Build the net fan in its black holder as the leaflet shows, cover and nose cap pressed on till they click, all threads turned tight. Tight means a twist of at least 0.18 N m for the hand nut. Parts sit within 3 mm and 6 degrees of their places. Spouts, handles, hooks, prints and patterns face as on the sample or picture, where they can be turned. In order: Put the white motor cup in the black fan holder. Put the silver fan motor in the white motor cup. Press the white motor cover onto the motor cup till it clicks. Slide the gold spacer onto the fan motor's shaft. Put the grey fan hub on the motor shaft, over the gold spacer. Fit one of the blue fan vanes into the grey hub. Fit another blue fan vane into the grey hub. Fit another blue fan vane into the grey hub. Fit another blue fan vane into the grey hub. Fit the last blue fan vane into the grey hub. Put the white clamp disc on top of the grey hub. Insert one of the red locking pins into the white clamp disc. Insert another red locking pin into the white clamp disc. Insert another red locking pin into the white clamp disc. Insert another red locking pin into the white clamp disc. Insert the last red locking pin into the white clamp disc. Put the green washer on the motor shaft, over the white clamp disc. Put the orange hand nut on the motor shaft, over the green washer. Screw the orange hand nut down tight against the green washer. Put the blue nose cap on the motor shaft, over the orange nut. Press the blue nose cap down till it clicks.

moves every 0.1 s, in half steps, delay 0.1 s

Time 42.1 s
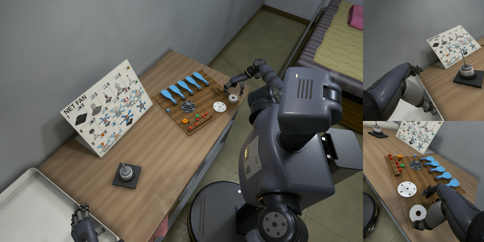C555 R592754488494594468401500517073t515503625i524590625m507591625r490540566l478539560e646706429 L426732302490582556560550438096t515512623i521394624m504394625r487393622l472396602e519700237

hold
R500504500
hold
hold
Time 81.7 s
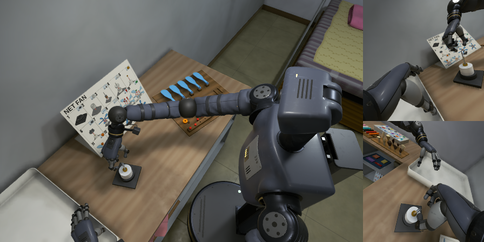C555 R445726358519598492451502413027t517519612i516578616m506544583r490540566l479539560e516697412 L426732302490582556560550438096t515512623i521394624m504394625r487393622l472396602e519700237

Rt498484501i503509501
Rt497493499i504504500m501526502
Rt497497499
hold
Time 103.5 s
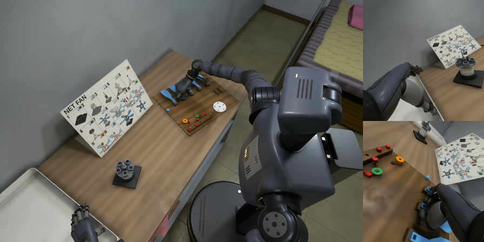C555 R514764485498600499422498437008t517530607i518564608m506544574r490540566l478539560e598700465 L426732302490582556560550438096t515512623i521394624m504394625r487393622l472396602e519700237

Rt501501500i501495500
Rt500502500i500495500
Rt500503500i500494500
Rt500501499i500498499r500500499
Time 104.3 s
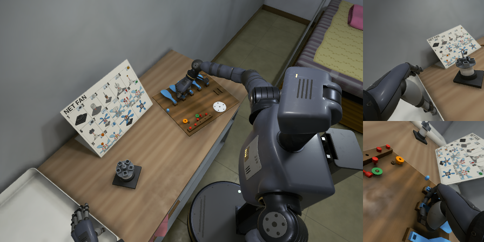C555 R515764485498600499422498437003t518533606i518557608m506544573r490540565l479539559e598700465 L426732302490582556560550438096t515512623i521394624m504394625r487393622l472396602e519700237

R502500499m500500497r500500497
Rm500500497r500500497l500500498
Rm500500497r500500497l500500498
R500488500
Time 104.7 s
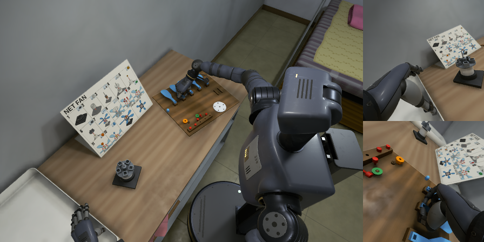C555 R515764485498600499422498437002t518533606i518558608m506544568r490540561l479539555e598700465 L426732302490582556560550438096t515512623i521394624m504394625r487393622l472396602e519700237

R500466500m500500497r500501497l500501498
R494450489
R482446471m500500497l500501498
R465450448499500498500e499476512
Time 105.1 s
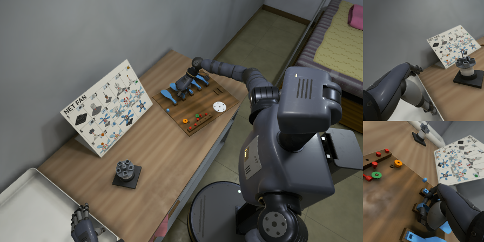C555 R514758484498600499422498437002t518533606i518558608m506544565r490541557l479540553e600697466 L426732302490582556560550437096t515512623i521394624m504394625r487393622l472396602e519700237

R452456428m500501499r500501499l500501499
R445464414500498496500
R442470409
R440474410501498497500r499502499
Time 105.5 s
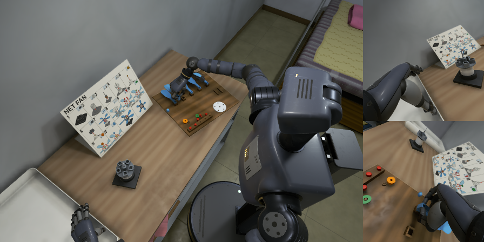C555 R507750472500600499422499437003t518533606i518558608m506544563r490541556l478541551e597693469 L426732302490582556560550438096t515512623i521394624m504394625r487393622l472396602e519700237

R439480408498498496500
R439480408498496496500
R441482407498496496500
R441480407501498497500
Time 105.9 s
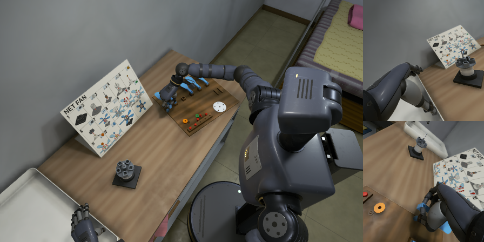C555 R493744450504600499424502435003t518533606i518558608m506545563r490543556l478541551e586696468 L426732302490582556560550437096t515512623i521394624m504394625r487393622l472396602e519700237

R440480405501498497500
R441482407501498497500
R441482407500498496500
R441482407500498496500
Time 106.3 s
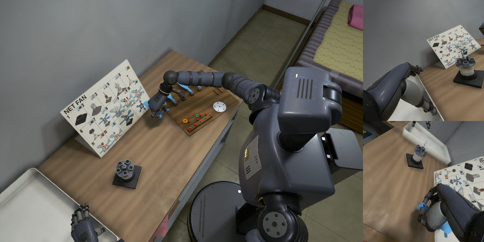C555 R480740430506600499425504434003t518533606i518558608m506545563r490543556l478541551e570703462 L426732302490582556560550437096t515512623i521394624m504394625r488393622l472396602e519700237

R441482407
R441482407499496498500
R441480407500496496500
R441480407
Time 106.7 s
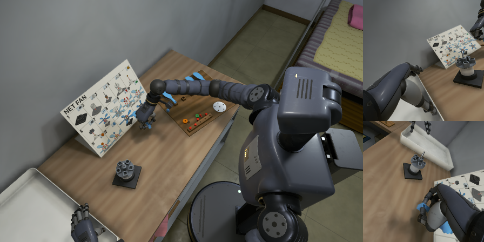C555 R467737410509600499427507432003t518533606i518558608m506545563r490543556l478541551e552707451 L426732302490582556560550437096t515512623i521394624m504394625r487393622l472396602e519700237

R441482407501498497500
R443484406501498497500
R443484406501498497500
R443488406501498497500
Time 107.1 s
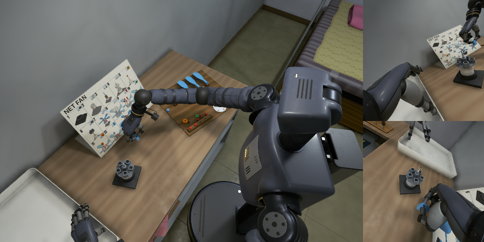C555 R456733393513599500428509431003t518533606i518558608m506545563r490543556l478541551e534706437 L426732302490582556560550437096t515512623i521394624m504394625r488393622l472396602e519700237

R442492409499498498500
R448500416499498498500
R455510429
R469522451
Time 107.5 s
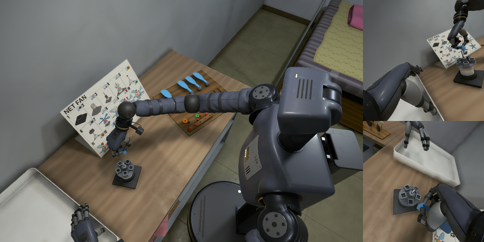C555 R443731371516599500430511430003t518533606i518558608m506545563r490543556l478541551e521701421 L426732302490582556560550438096t515512623i521394624m504394625r488393622l472396602e519700237

R485530476
R496526493
R500514500
hold
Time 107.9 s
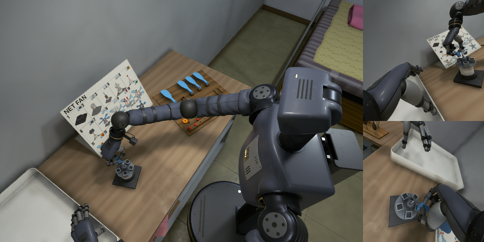C555 R439736364516599500430511430003t518533606i518558608m506545563r490543556l478541551e518700413 L426732302490582556560550438096t515512623i521394624m504394625r487393622l472396602e519700237

hold
R500498500
hold
hold
R499502498501486502500
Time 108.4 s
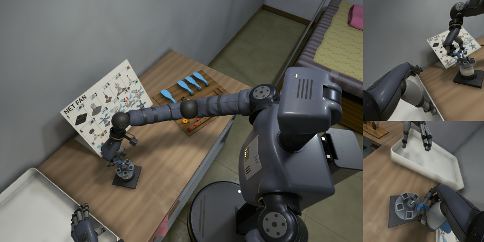C555 R439737364515599500430511430003t518533606i518558608m506545563r490543556l478541551e518700413 L426732302490582556560550438096t515512623i521394624m504394625r487393622l472396602e519700237

R498506496502474504500
R500508496501478502500
R500508500
hold
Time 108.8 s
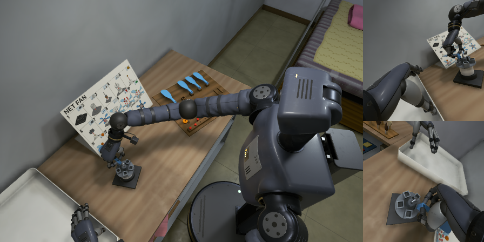C555 R438738364514599503439511421003t518533606i518558608m506545563r490543556l478541551e517699412 L426732302490582556560550438096t515512623i521394624m504394625r487393622l472396602e519700237

R498502501
R497500499499500507500
R499500498499500512500
R504502500499500519500
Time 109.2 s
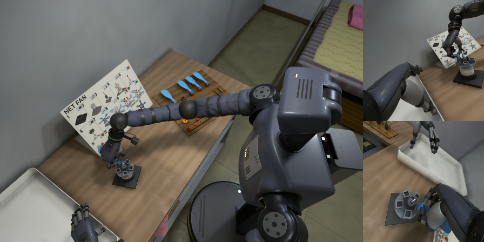C555 R438739364511599503439509421003t518533606i518558608m506545563r490543556l478541551e517699412 L426732302490582556560550438096t515512623i521394624m504394625r487393622l472396602e519700237

R508504502496500522500t500509495
R508504502497500520500
R505504502499502514500
R504506500500500509500
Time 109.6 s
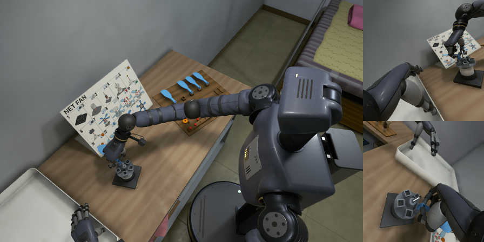C555 R439739364497600501439499421003t517534606i518558608m506545563r490543556l478541551e522705417 L426732302490582556560550437096t515512623i521394624m504394625r488393622l472396602e519700237

R503508501
R501506502500500500500
hold
hold
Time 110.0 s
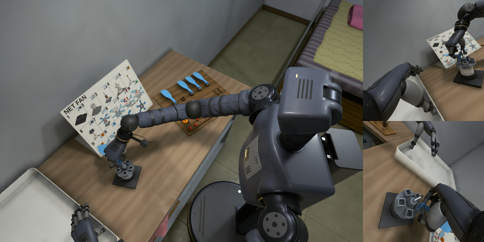C555 R439740364494600501438497421003t517534606i518558608m506545563r490543556l478541551e524707418 L426732302490582556560550438096t515512623i521394624m504394625r488393622l472396602e519700237

R502508499t501515492i504483489r500500501
R502514499499502498500t502521487i505479484
R502516499496504497500i505478484
R500518500t502522487
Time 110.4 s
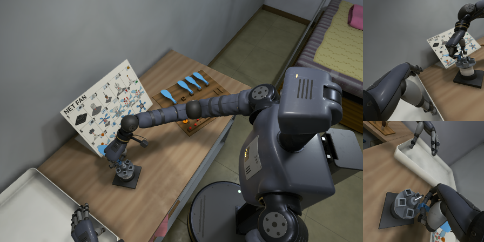C555 R439741364494600501438497422003t517534606i518558608m506545563r490543556l478541551e524707418 L426732302490582556560550438096t515512623i521394624m504394625r487393622l472396602e519700237

R502522499499502498500r500500499
R503524501499502498500
R503522501498504496500
R501520502
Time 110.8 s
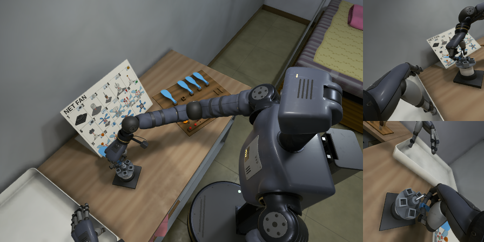C555 R439743364494600499436495423003t517534606i519558608m506545563r490543556l478541551e525709418 L427732302490582556560550438096t515512623i521394624m504394625r487393622l472396602e519700237

hold
hold
R503510501
R503504501
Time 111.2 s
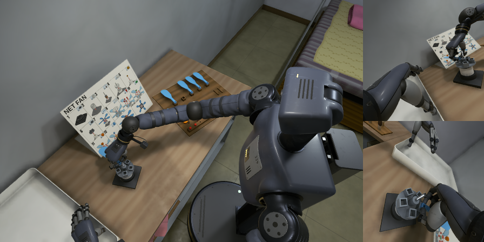C555 R439744364495600498435495424003t517534606i519558608m506545563r490543556l478541551e525709417 L427732302490582556560550438096t515512623i521394624m504394625r487393622l472396602e519700237

hold
hold
R501504502500500500500
hold
Rt502517490i504482488
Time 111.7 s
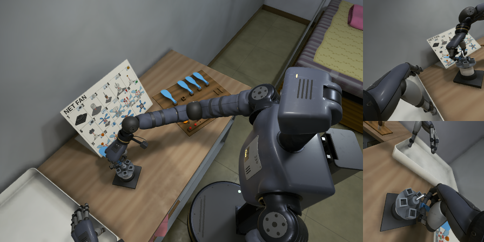C555 R439743364495600498435495424003t517534606i519558608m506545563r490543556l478541551e525709418 L426732302490582556560550438096t515512623i521394624m504394625r488393622l472396602e519700237

Rt501506497i501493496
Rt500499500i500501500
Rt500498500i500502500
R500504500t500496501i500504500
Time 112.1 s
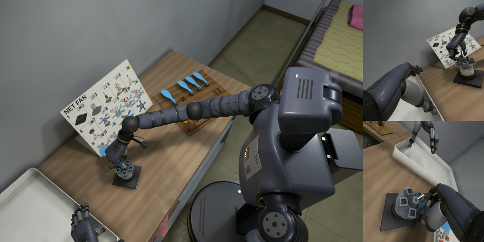C555 R439744364495600498435495424003t517533606i518558608m506545563r490543556l478541551e526709418 L426732302490582556560550438096t515512623i521394624m504394625r487393622l472396602e519700237

Rt500495500i500505500
Rt500493500i499509500m500499505r500498504l500500503
Rt500493501i499506500m500500506r500499504l500499503
R500502500t500495501i499502500m500500506r500498507l501498506
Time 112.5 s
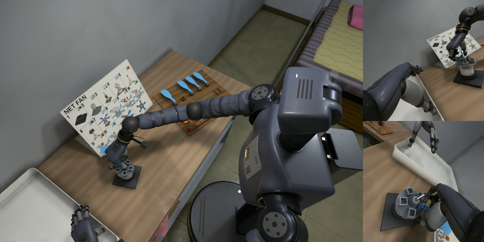C555 R439744364495600498435495424011t517528606i518564608m506544564r490542557l478541552e526709418 L426732302490582556560550438096t515512623i521394624m504394625r487393622l472396602e519700237

Rm500500506l501499503
Rr500500503l500500503
Rm500500503r500500502l500500502
Rr500500502
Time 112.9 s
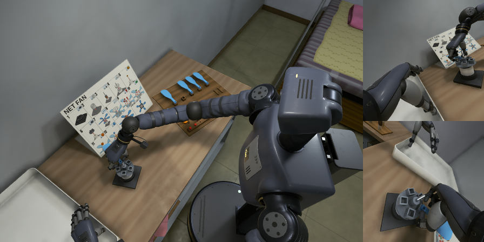C555 R439744364495600498435495424016t517525606i517566608m506544573r490540563l478540557e526709418 L426732302490582556560550438096t515512623i521394624m504394625r487393622l472396602e519700237

Rt501499501m500500501r500500502
Rl501500501
Rt501500501
hold
hold
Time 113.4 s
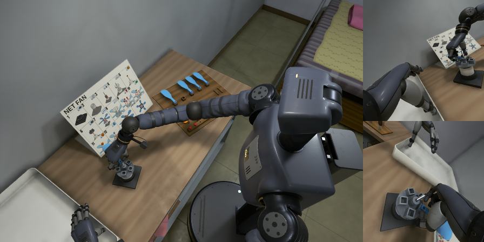C555 R439744364495600498435495424015t517525606i517566608m506544574r490540566l479540559e525709418 L426732302490582556560550438096t515512623i521394624m504394625r488393622l472396602e519700237

hold
R500490500
R502478504t500501501i500501500
R507468512
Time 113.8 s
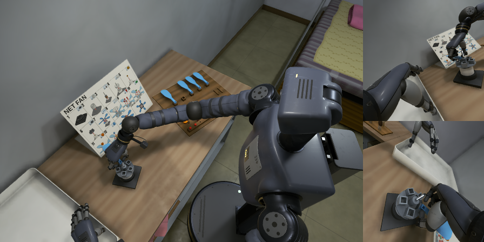C555 R439743364495600498435496424015t518525607i517566608m506544574r490541566l479540559e525709418 L426732302490582556560550438096t515512623i521394624m504394625r488393622l472396602e519700237

R516468526
R527474547
R538484566499502498500
R548496581499504498500
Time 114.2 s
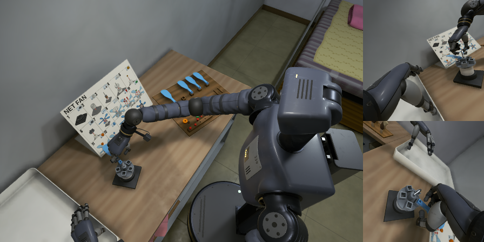C555 R442737369495600498435495424014t518527607i517567608m506544574r490541566l479540559e527708423 L426732302490582556560550438096t515512623i521394624m504394625r488393622l472396602e519700237

R553502590499504498500
R555508595
R555510595499504498500
R556512592
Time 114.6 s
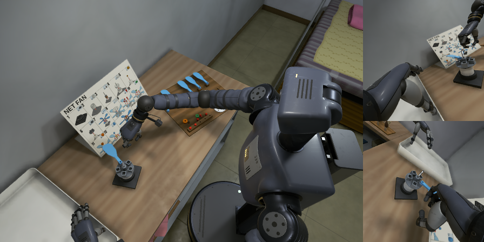C555 R454737390496600498433495426014t518527607i517567608m506544574r490541566l479540559e539711438 L426732302490582556560550438096t515512623i521394624m504394625r487393622l472396602e519700237

R555512591502504499500
R556514592502504499500
R556514592501504497500
R556512592499504498500
